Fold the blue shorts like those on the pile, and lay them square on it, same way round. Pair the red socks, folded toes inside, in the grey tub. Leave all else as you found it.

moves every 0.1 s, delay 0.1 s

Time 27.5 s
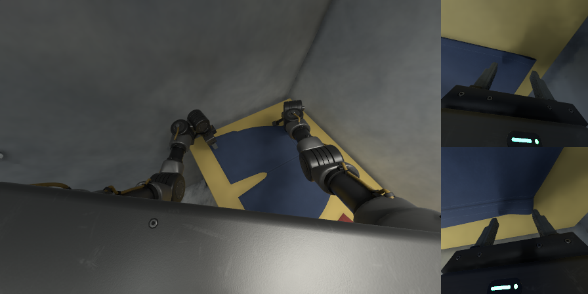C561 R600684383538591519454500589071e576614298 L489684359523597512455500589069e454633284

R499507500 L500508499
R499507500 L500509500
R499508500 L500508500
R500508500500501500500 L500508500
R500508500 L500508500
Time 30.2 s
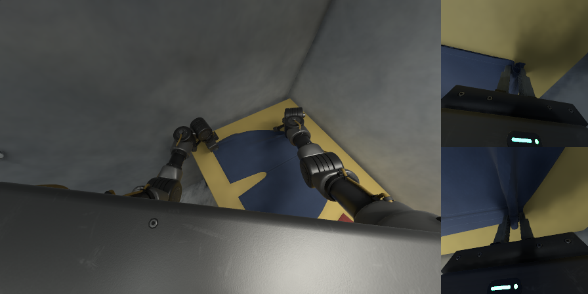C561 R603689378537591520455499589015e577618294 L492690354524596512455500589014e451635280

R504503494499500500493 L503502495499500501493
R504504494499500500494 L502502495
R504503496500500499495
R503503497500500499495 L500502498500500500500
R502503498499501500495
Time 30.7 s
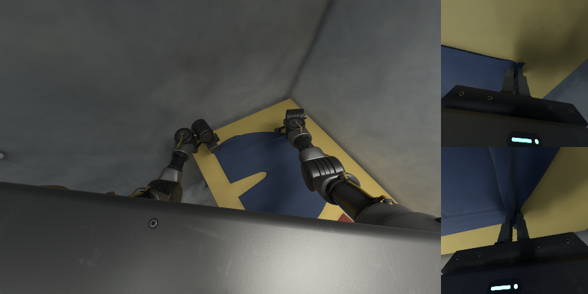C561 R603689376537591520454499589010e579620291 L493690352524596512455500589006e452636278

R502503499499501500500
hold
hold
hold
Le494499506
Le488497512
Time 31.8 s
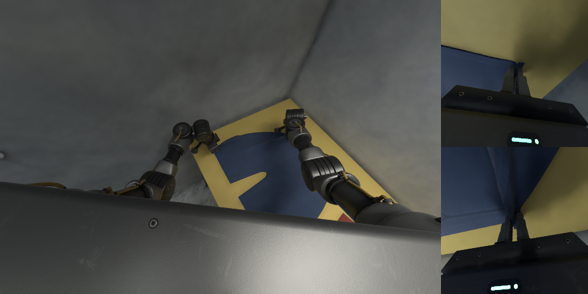C561 R603689376538591519455500589010e579619291 L493690352524596513455500589006e444634286

Le479489522
Le479488522
Le479486523
Le480485523
Le482483522
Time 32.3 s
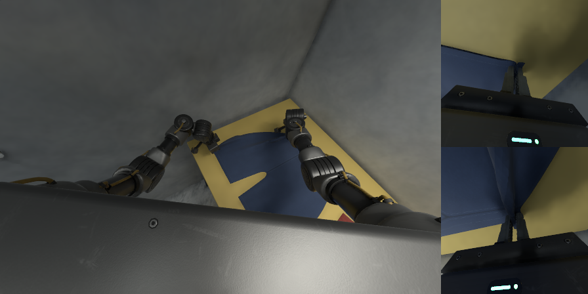C561 R603689376538591519455500589010e578619291 L493690352524596513454500589006e434628297

Le483482522
Le485481522
Le486480523
Le488479522
L500502500e490478522
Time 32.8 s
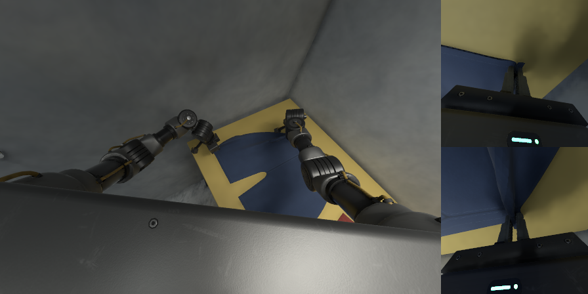C561 R603689376538591519455500589010e578619292 L493690352524596512455500589006e426619308

Le492476522
Le494476521
Le496475520
Le499474520
Le501474519
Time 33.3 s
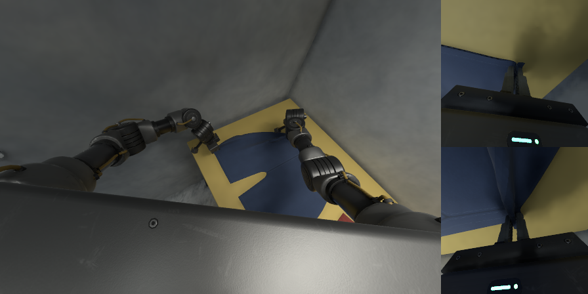C561 R604689376538591519455500589010e579619291 L493690352524596512455500589006e422608319

Le503474518
L499501499e502476516
R502500498 L500497499501500499500e497484509
R502496497 L501491498501500497500
R502491497 L503483496502500494500
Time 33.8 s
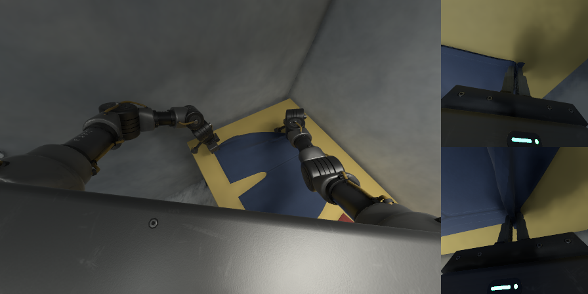C561 R603689376538591519455500589010e579620291 L493689352524596513455500589006e423596326

R501487496 L504478494503500493500
R502483494 L504475491504500492500
R503482493501500500500 L506475488504500492500
R505482492502500501500 L508475485504500492500
R505483490502500501500 L510475482504500492500
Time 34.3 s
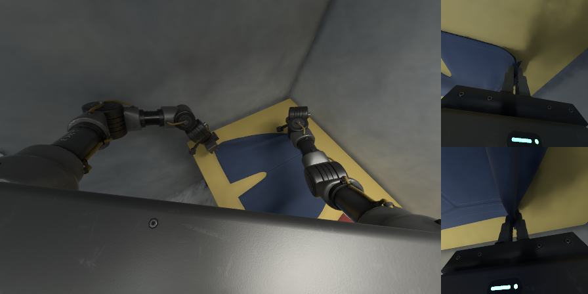C561 R604682373538591519455499589009e582622287 L495679348535592518454500589006e412594325

R507483489503500501500 L511476480504500493500e485499496
R507484487503500501500 L511478478504500493500e489499497
R507486487503500502500 L512481477503501494500
R507488487503500502500 L512483476
R507491487503500502500 L513486476501500498500
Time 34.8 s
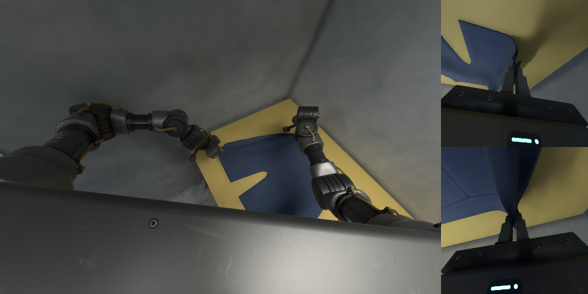C561 R607675368536590523455495589009e588627278 L499668339545586523454500589006e406594323

R507493487503500501500 L513489477
R508493488503500501500 L513491475
R507493488503500501500 L513490475
R507493487503500501500 L513491474
R506494487502500501500 L513492475
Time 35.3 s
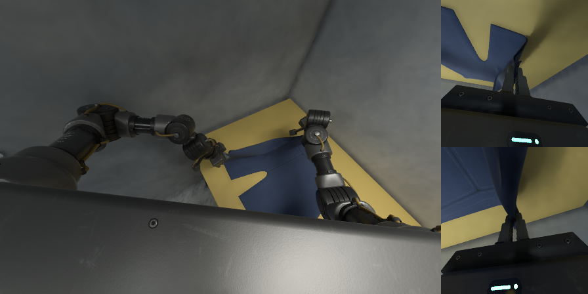C561 R611670361533590529455488589009e590631269 L506661326547585525454500589006e411596324

R507495487502500502500 L514493474
R507495487503500502500 L514494473e527499506
R507497486503500501500 L514495472
R507497486502500501500 L514495472
R506498487502500501500 L513497474
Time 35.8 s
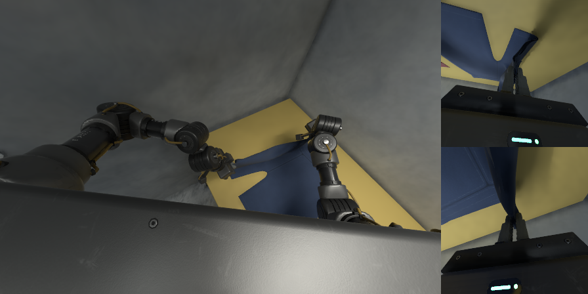C561 R614667355530589533455482588009e590634261 L513658313548584525454500589006e423596326

R505498490502500501500 L512497479
R504499493 L508499484e524496503
R503500495 L505500489e518494504
R502500497 L502500494e510496503
Le504498502
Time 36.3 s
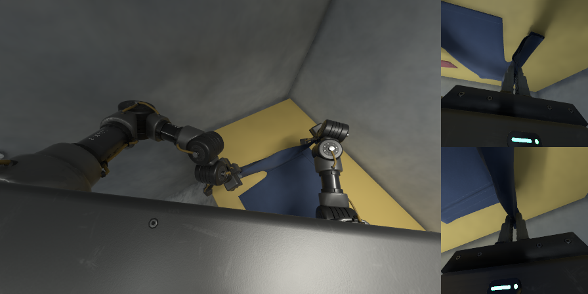C561 R616667350529589536456480587009e588636257 L518657303547585525454500589006e436596327

R500499500
L500500500
R500500500501500500500
hold
hold
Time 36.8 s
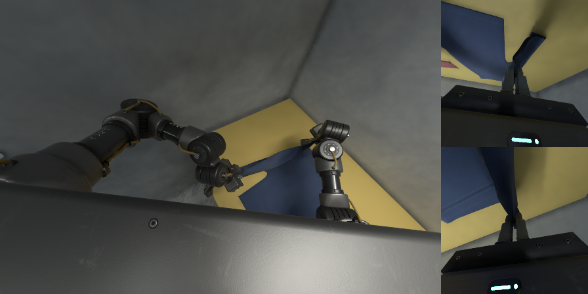C561 R617667349529589536456479587009e588636256 L518657302547585524454500589006e438595327

hold
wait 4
R499500502 L499500501
R498500504 L499500502 B498500499
R498499506 L499500504 B496500497
R499499507 L499500505 B494500494
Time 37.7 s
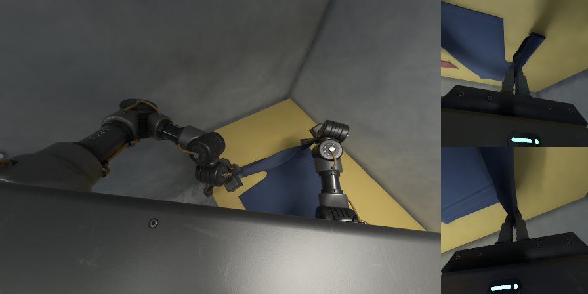C561 R616667350529589536456479587009e588636256 L518657303547585524454500589006e437595327

R499499509500499500500 L499499507500499500500 B493500492
R497500512 L499499509 B491500491
R495500515500499500500 L498499512500499500500 B489500490
R493500518500498500500 L496500513500498500500 B488500489
R492499520 L495500514 B487500487
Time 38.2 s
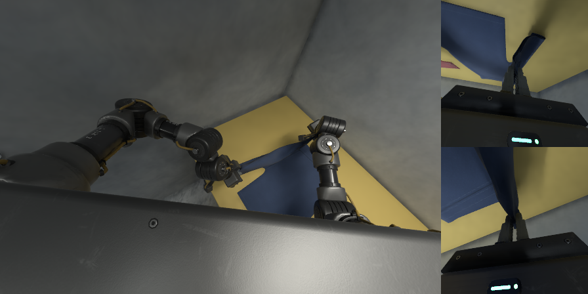C561 R615667356529589536455479587009e587635262 L518657307547585525453500588006e433595328

R491499523500498500500 L495500515500498499500 B486500486
R490499525501498500500 L494500517500497500500 B484500485
R488499526501497500500 L494499517500497500500 B484500485
R487499527500497500500 L493499518500497500500 B483500484
R487499528500497500500 L492500519500497500500 B483500484
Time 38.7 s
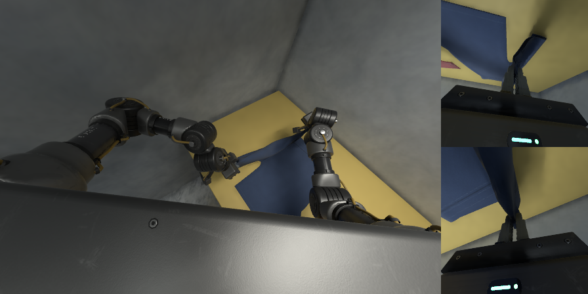C561 R610667368527589538451479585009e584631272 L515657315546585527450500586006e428594328

R486499529500497500500 L491500519500497500500 B482500483
R485499529500497500500 L491499519501497500500e487494502 B483500483
R485499529500497500500 L491499518501497499500e487493501 B483500483
R483499529501496500500 L490500518500497500500e486495500 B483500484
R483499528501496500500 L490500517500497500500e487497499 B483500485
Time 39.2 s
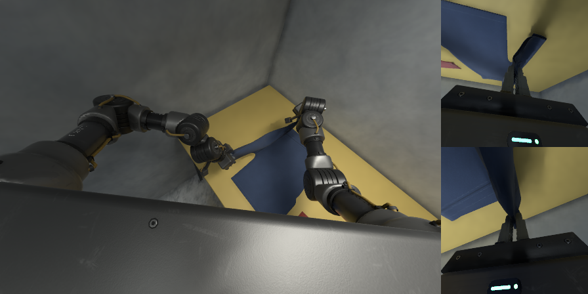C561 R603667382525589538447480582009e580624285 L511657325545585529445500584006e421591329

R483499526501497500500 L489500516500497500500 B484500485
R483499525500497500500 L490499516500497500500 B485500485
R484499523500497500500 L490499515500497500500 B486500486
R484500522500497500500 L491500514500497500500 B487500488
R485500520500497500500 L490500511500497500500 B489500490
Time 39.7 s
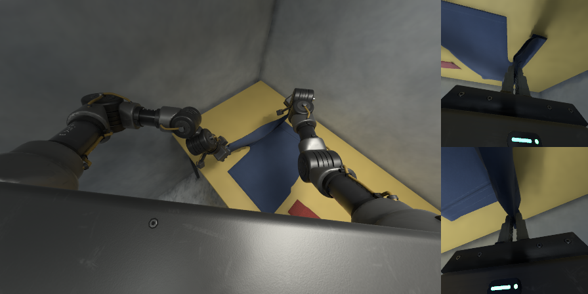C561 R596667395523589540443479579009e575615296 L507657332543585531441500581006e416590328

R484499518500497500500 L490500510500497500500 B490500491
R486499515 L491500508 B492500492
R488500512500498500500 L493500507500498500500 B494500494
R490500510 L494500505 B496500496
R491500508500498500500 L495500503500498500500 B497500498
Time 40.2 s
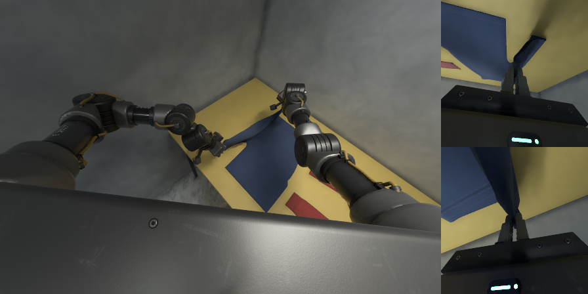C561 R588667404521589541439479576009e570605306 L502657338541585533437500578006e411589328

R493500505 L495500501
R495499502 L496499500
R496499501
L499500500
R499500501
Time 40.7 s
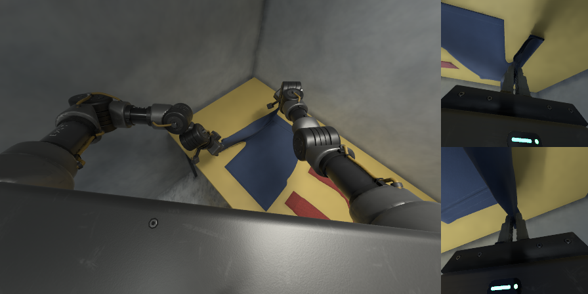C561 R585667407521589541438479575009e569602308 L500657339541585534436500577006e409589327

hold
hold
hold
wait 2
R501500498 L503500496
R503500497501500501500 L507500492
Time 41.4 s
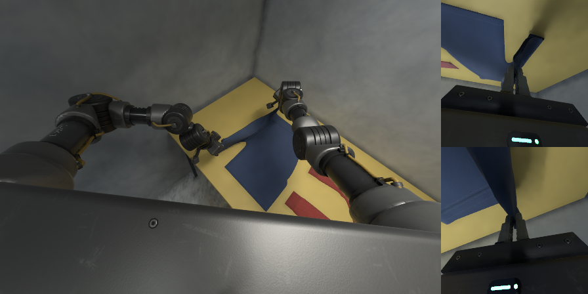C561 R584667407521589541438479575009e568601309 L499657339541585534436500577006e409589327

R505500495503500502500 L512500486
R507500493504500503500 L515500483
R509501490504500503500 L519501479
R510501490504500504500 L521502477
R510502489505500504500 L521503475
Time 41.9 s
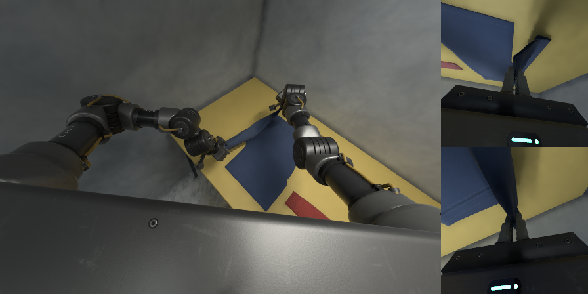C561 R587667404517587545438474574009e570609302 L505658332541585534436500577006e416591328

R510502490505500504500 L520503476
R510503489505500504500 L520504476
R509502490505500504500 L520504477e532506499
R509503489506500504500 L520505477e532506498
R509503490506500505500 L519505478
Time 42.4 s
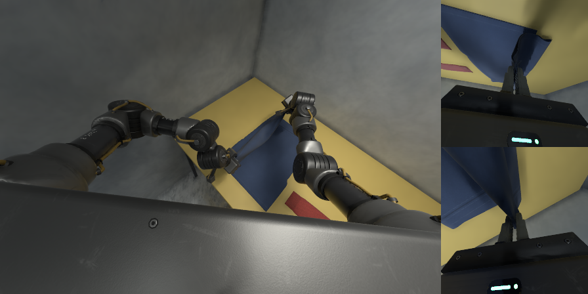C561 R592668399511584552441463572009e572619293 L516660320541585534436500577006e431596327

R509504489506500505500 L519506478
R509504489505500505500 L518507478
R509506489505500505500 L518509478
R510507489506499506500 L518511478500500501500
R509511489506499506500 L518514478499500501500
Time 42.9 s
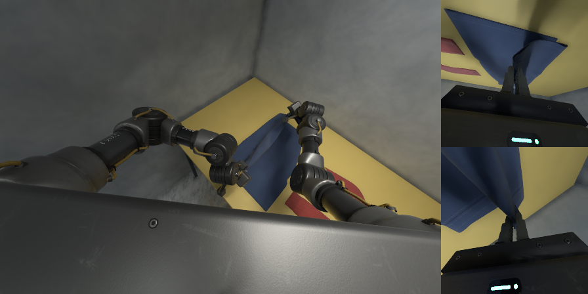C561 R596670393504580560444452567009e571625286 L525663309541585534436500577006e446601323

R509513489505499507500 L517517479499500501500e522510488
R508516489504498507500 L515520480499500501500
R508516490504498507500 L514521482499500502500
R508515491504498506500 L513522484498500502500
R507515492503499505500 L512523486
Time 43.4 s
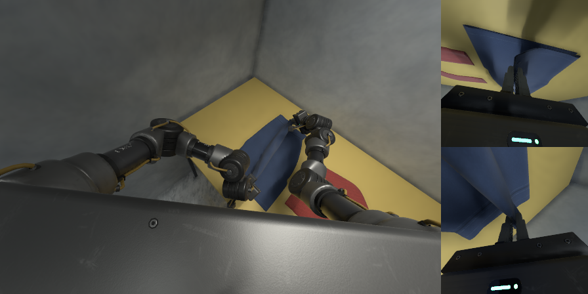C561 R601677388494574567449440561008e571627282 L533672299538586533436499577006e457607317

R507515493503499504500 L509523488498500501500
R505514494502499504500 L507521491
R504511496501499503500 L504517493499501501500e507500497
R502508498 L503512496
R501504499 L502506498
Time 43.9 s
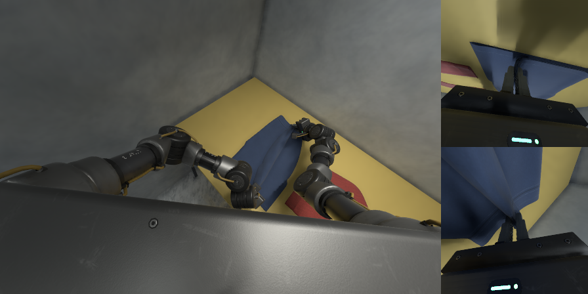C561 R604684385487570570453433558008e575627281 L538683293536588531436500577006e461610312

R500502499500500500500 L500502499499500500500
hold
hold
hold
hold
R500500499498500498500 L500501499
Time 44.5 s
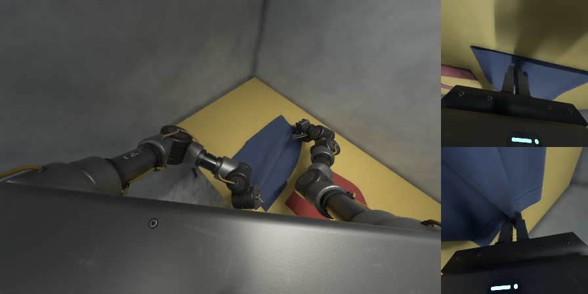C561 R604686384486570570453433557008e576627281 L538685293536588530436500577006e462610312

R500501499496500496500 L500502499
R500501499493500494500 L501503498
R501502499490500492500 L501504497
R502501498489500491500 L502504496
R503501497489500490500 L503503496
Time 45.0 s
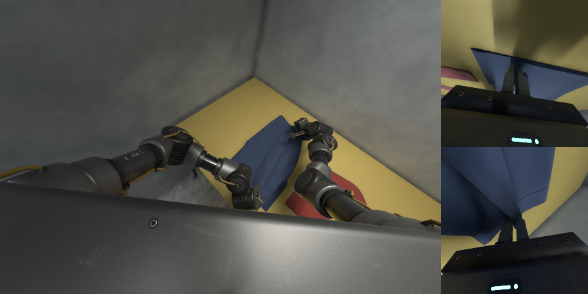C561 R604686384492577563448442563008e575627282 L539686292536588530436500577006e462610312

R503501496489500490500 L504502496
R504501495489500491527 L504501495500500500530
R505500494489500491500 L505500493
R508499491489500491540 L508500490500500500540
R509499489489500491540 L510500488500500500540
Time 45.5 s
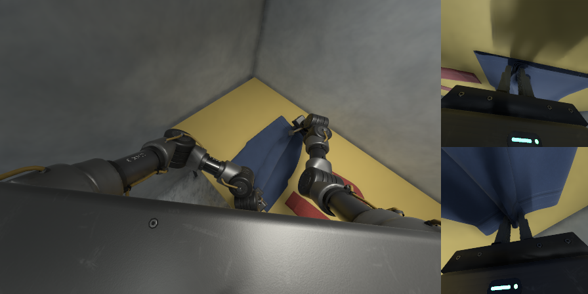C561 R606687381507589546439467572024e578626283 L541687289536588530436500577022e464611310

R510499488490500492538 L510500487500500500540
R509498489491500493500 L509500489e511502492
R506498492494500495500 L507500492e510501494
R504499496497500497500 L504500496e506500497
R501500498
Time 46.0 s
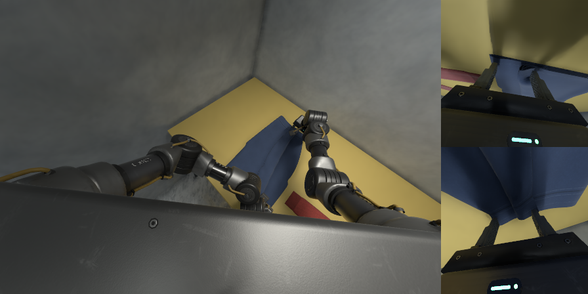C561 R610686376517593533437485576070e582624284 L545687284536588530436500577070e469613306

L500499500
hold
hold
Le494507496
Le484518488
Le477525482
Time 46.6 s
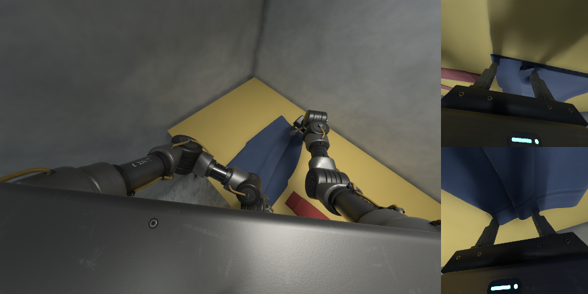C561 R610686376518593532437486576070e582625283 L546687284536588530436500577070e469613305

Le476526479
Le478523479
L500500499e480521479
Le482518480
Le484517480
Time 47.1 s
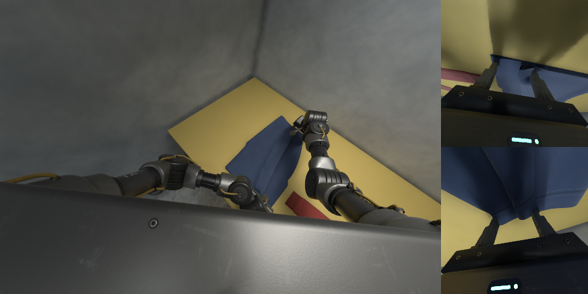C561 R611686376518593532437486576070e582625283 L546687284536589529436500577070e458626295

R500500500499500499500 Le488512484
R501501498497500497500 L502501498
R504502496495500496500 L505501495
R506504493494500495500 L507501492
R508503492494500496500 L508501490
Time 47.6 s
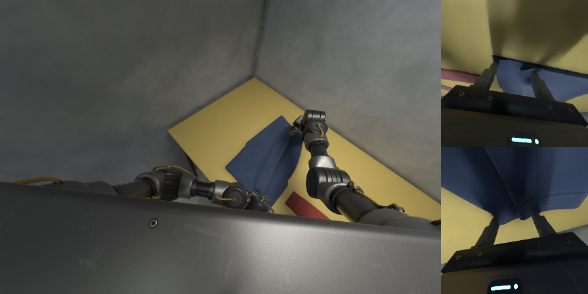C561 R611686375521593529436490576070e583624284 L547687283536588530436500577070e454631288

R508502490496500497500 L509501489
R508500490498500498500 L509500489499500499500
R508501488 L509500489498500499500
R509500489499500499500 L508500489498500498500
R510501489 L509500489498500498500
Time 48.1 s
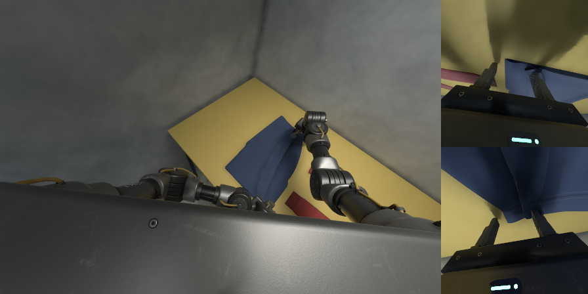C561 R615687371525594524436498577070e585624283 L551688278537588529436501577070e458631286

R510500489499500499500 L509500490497500497500
R510500488 L509500490496500497500
R509500489 L507500491497500497500
R508501490 L506500492497500498500
R506500494 L504500495498500498500e503499501
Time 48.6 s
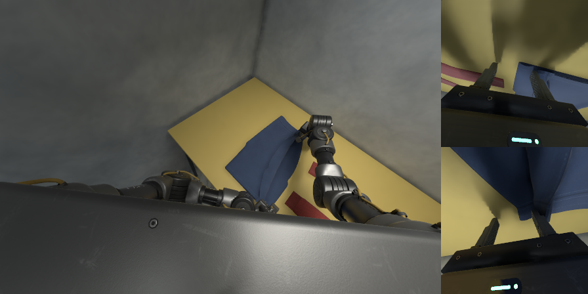C561 R620688365526594523436499577070e588627277 L555688273541588525436508577070e460631284

R503500497 Le502498503
hold
hold
hold
hold
